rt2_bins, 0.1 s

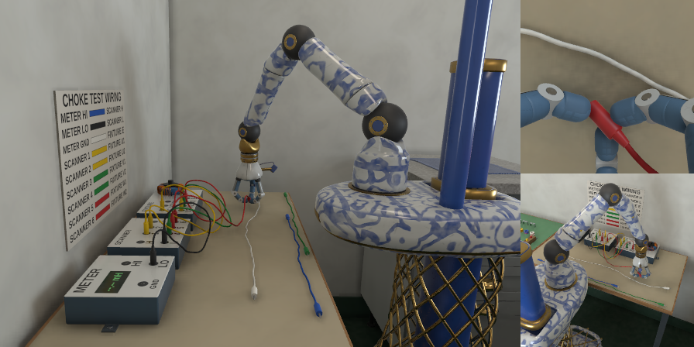R 401 -304 823, -2 -7 -100, 21 97 -7, 15, tips 0 -22 131, 10 5 132, -11 6 131. Base. Camera 413 1010 1210, -3 -98 -21, -100 3 3

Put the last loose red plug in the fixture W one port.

0 128 128 130 128 128 128 247 128 129 127 126 128 127 129 127 127 128 128 128
